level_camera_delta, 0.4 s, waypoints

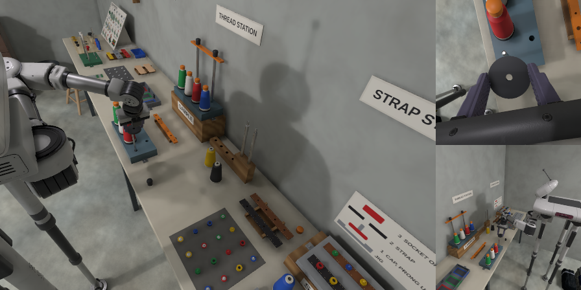R -296 628 784, -22 91 36, 85 -1 53, 52. Base. Camera 830, 5 67 74, 100 -8 0

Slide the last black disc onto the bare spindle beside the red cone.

R484507522500500500490 B500500500
